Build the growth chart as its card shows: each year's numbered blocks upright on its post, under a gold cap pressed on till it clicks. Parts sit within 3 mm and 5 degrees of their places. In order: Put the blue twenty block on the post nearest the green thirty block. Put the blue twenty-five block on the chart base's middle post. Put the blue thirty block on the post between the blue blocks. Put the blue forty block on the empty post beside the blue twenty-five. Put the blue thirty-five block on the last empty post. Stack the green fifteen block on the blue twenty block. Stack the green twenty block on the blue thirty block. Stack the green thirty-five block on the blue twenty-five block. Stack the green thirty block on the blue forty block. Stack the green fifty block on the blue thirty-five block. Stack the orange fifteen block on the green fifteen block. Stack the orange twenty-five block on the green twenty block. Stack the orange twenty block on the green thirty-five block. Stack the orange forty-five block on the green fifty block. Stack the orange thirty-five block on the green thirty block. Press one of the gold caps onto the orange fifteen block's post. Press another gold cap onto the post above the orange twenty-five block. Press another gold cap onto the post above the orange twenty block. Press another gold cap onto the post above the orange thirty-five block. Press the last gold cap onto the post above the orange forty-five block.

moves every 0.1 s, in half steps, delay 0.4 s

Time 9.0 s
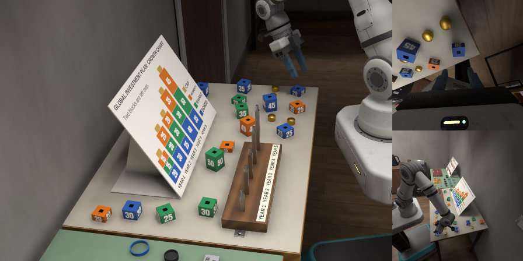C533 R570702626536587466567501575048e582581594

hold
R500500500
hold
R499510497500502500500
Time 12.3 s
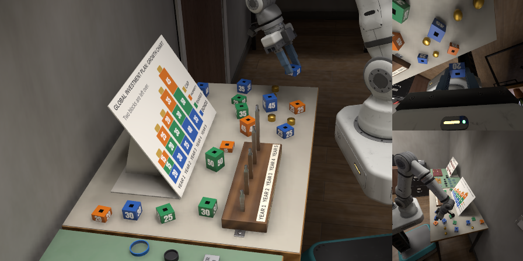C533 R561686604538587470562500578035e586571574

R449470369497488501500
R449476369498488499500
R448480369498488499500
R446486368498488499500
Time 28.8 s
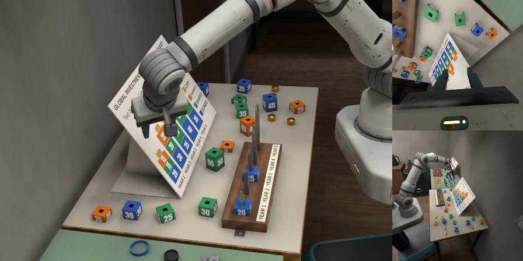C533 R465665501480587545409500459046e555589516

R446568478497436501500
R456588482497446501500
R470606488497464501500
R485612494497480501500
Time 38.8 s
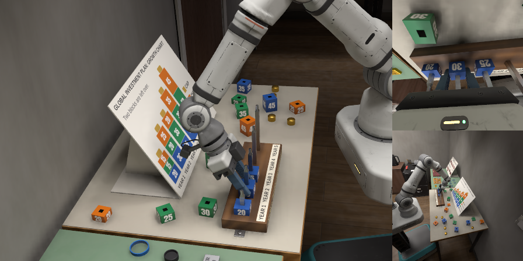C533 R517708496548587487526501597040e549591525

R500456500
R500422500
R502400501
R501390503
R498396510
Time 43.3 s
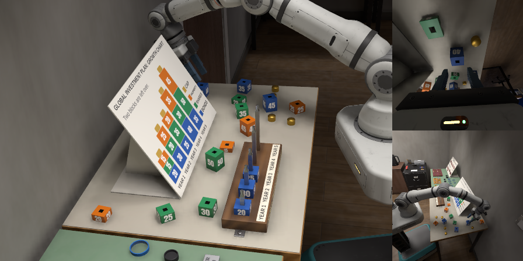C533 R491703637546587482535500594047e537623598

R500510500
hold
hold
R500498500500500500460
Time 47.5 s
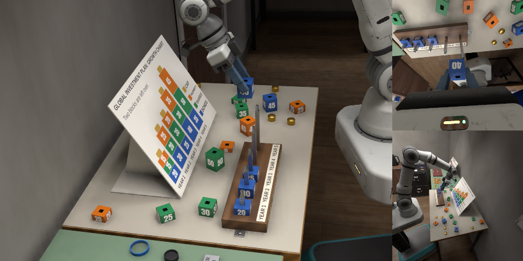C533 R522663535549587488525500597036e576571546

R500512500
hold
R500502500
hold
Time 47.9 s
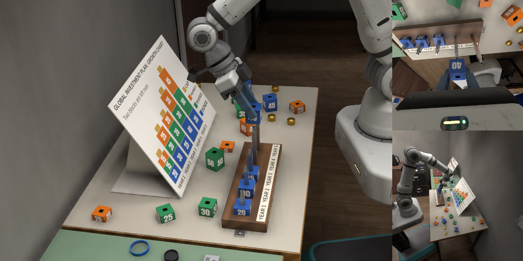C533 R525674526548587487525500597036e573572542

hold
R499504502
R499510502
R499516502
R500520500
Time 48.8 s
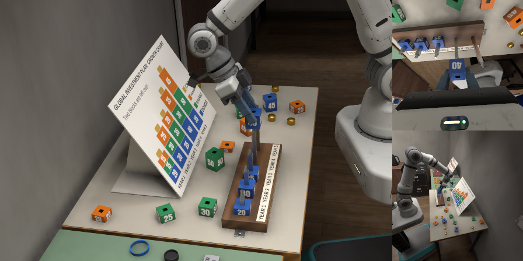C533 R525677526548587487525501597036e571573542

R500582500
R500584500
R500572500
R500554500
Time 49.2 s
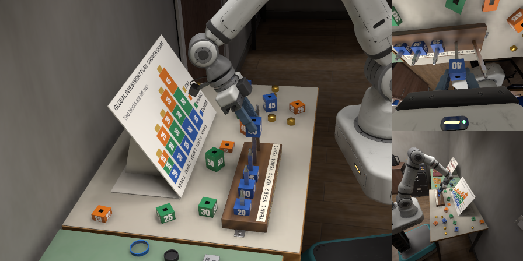C533 R525685526548587487525501597036e567575542

R500532500
R502518501500500500514
R500508500500500500511
hold
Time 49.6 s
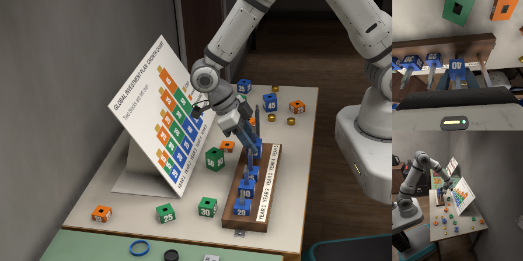C533 R525701526549586487525500597036e557581541

hold
hold
hold
hold
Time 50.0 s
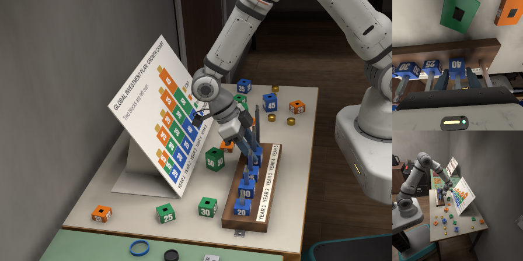C533 R525706526548587487525500597047e554583540

hold
R502478501
R502452501
R500416500
R499390502
R498370504
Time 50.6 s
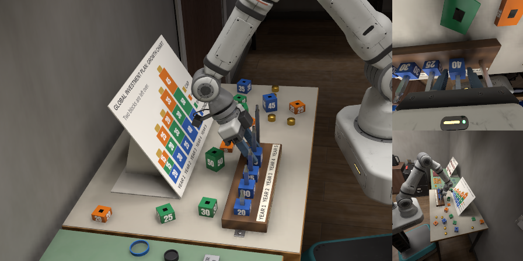C533 R525706526548587487525500597047e554583540

R500364511
R502376533500502500500
R502396559501504498500
R503424594501508498500
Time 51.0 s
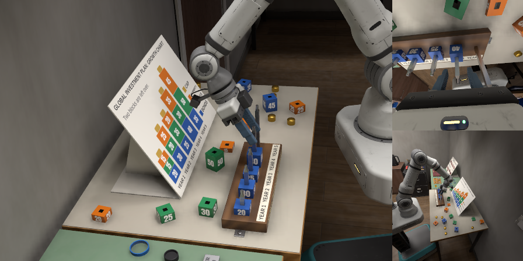C533 R525688526548587487525501597047e563577541

R502450617501508498500
R503478635500510500500
R504498640501510498500
R503518642501510498500
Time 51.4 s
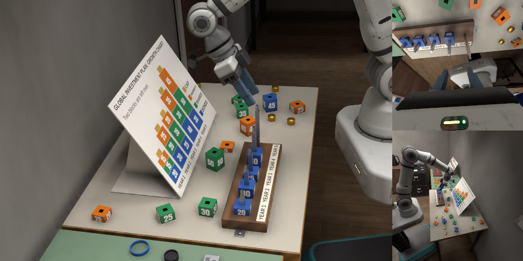C533 R525665534548587487527500596047e577571545

R501528641501510498500
R504538640500510500500
R504544638502510501500
R503550635502508501500
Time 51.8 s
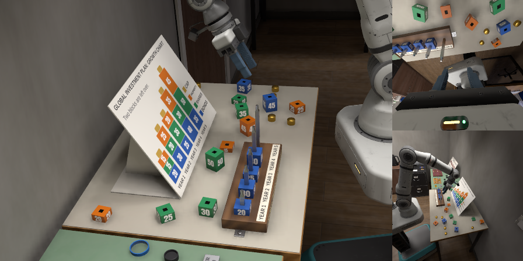C533 R526661561547587483534501594047e580570553

R501556634503508499500
R502560633500508500500
R503566631500510500500
R505570627502510501500
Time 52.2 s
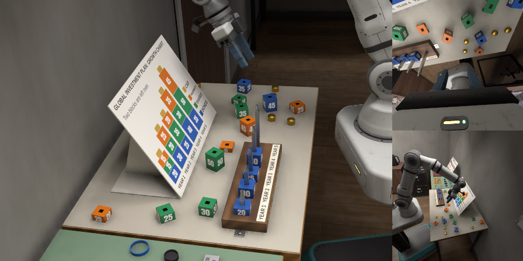C533 R526668588545587479540501591047e574573564

R502576624502508501500
R501580615502506501500
R502582602502506501500
R502574570502506501500
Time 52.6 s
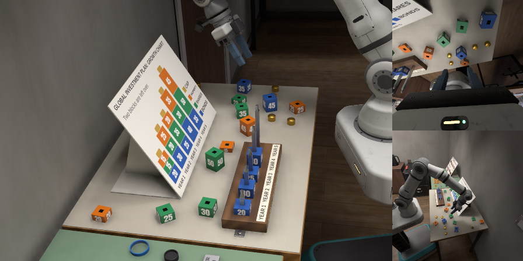C533 R526680614544586476546501589047e567582579

R501560541
R500542517
R500526506
R502512501
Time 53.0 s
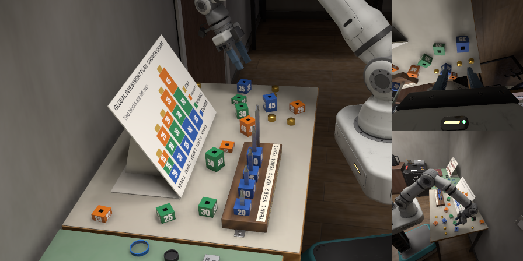C533 R527695635543587474551501586047e560594595

hold
R500500500
hold
hold
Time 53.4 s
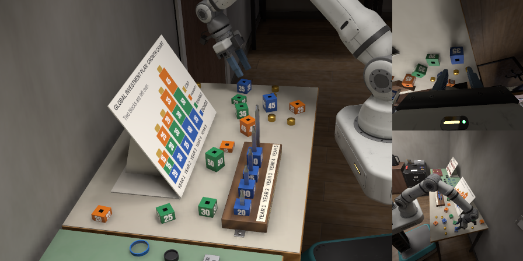C533 R527702639542587474552501586047e558600601

R500520500
R502540501
R502556501
R502552501
R501538498
R500524500
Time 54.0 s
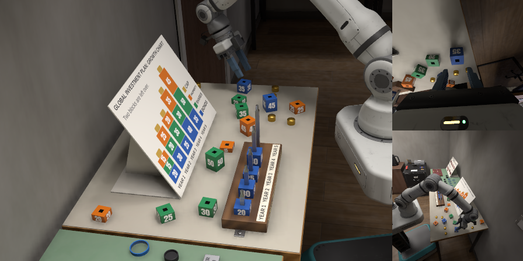C533 R527703639542587474551500586047e557601601

hold
hold
hold
R500500500500500500460
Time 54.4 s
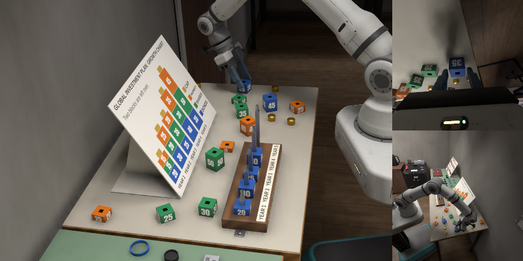C533 R527713639542587474552500586047e555606604

R500500500500500500460
R500500500500500500460
R500500500500500500460
hold
hold
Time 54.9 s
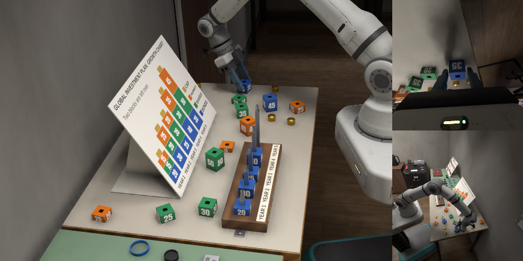C533 R527715639542587474552500586047e554606604

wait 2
R501480498
R500456494
R500424478500498500500
R501406461500496500500
R500396435500494500500
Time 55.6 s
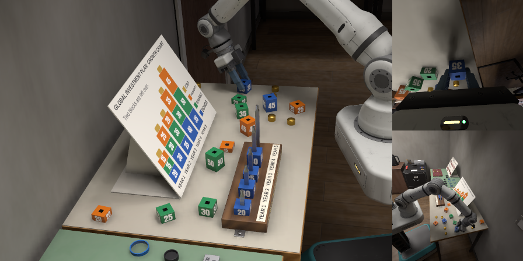C533 R527715639542587474552500586036e554607604

R502400416500492500500
R502408399498492499500
R501418390498492499500
R503428382499492497500
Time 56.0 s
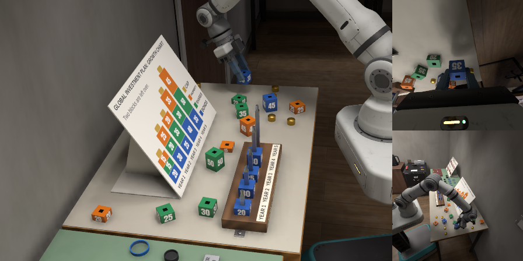C533 R527702635542587475550500586036e558598598

R502436378499490497500
R501444375498490499500
R502448373498490499500
R503454372498490499500
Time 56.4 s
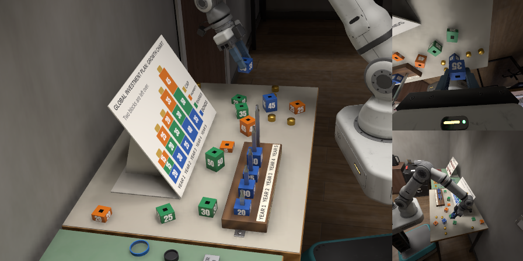C533 R527684616544587477545500589036e565584583

R501460369498488499500
R500466366497488501500
R501472364498490499500
R503482365498490499500
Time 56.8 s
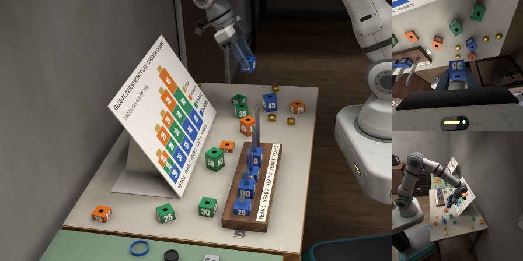C533 R528672592546587481539500592036e573575568

R501494371498490499500
R501508390499492502500
R500522416499494502500
R498528452
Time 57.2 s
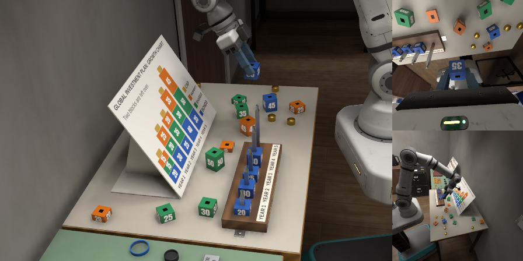C533 R529665566547587484531500595036e580570555

R498528480
R500520496498500499500
R500512500
hold
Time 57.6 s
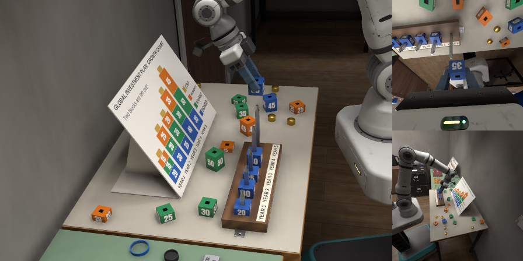C533 R529666544548587488525500597036e581569548

hold
hold
R500504500
R500510500
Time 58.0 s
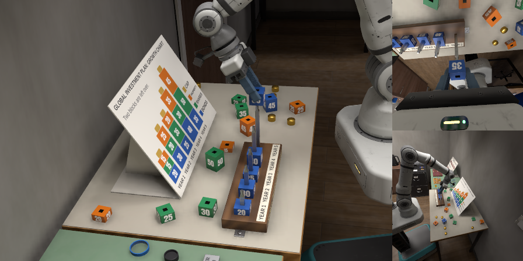C533 R529670541548587487525501597036e579570548

R500516500
R500518500
R500524500
R500532500
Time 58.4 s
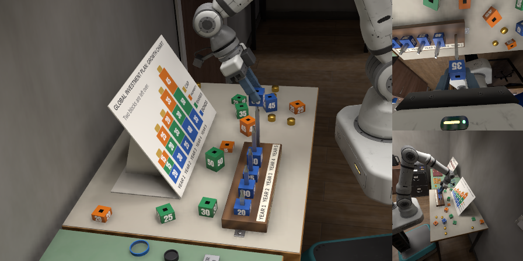C533 R529671541548587487525501597036e578570548

R500548500
R500564500
R502576501
R500584500
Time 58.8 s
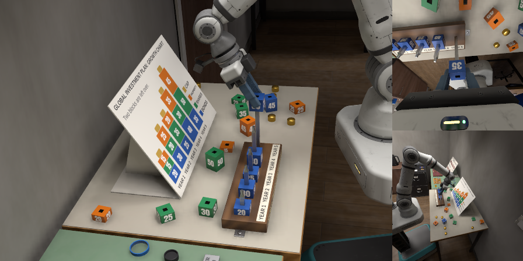C533 R529675541548587487525501597036e576571548

R500586500
R500584500
R500568500
R502550501
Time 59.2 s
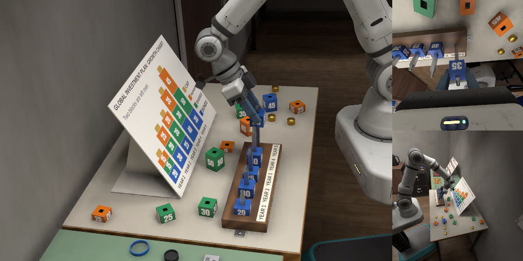C533 R529688541548587487525501597036e569574548

R502530501
R500518500502498501515
R500508500500498500511
R500502500500500500500
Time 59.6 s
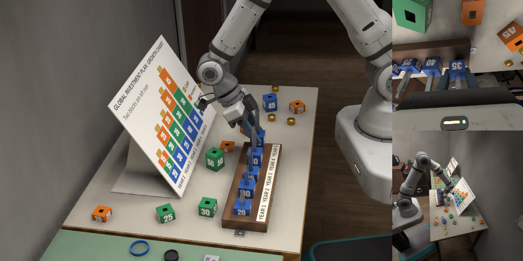C533 R528704541548587487525501597036e559580548

hold
hold
hold
R500478500
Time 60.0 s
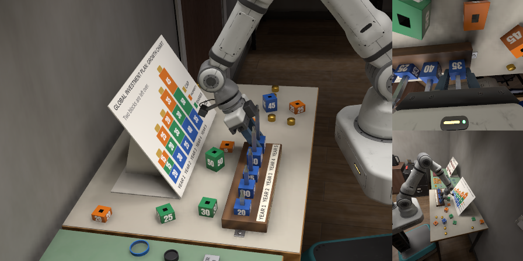C533 R529707541548587488524500597043e556582548

R500452500
R500416500
R500390500
R500370500
R500364500
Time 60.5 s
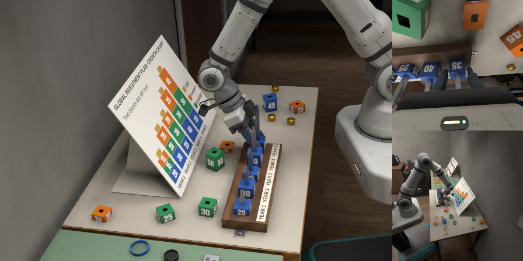C533 R529706541548587487525500597047e556582548

R502378505
R502400516501506498500
R505430545501518498500
R507454578498530499500
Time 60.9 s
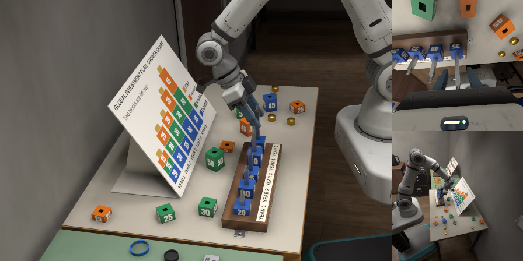C533 R529686541548587488525500597047e570574548

R504478612498540499500
R497492628500548500500
R488506635501554498500
R477514635501556498500
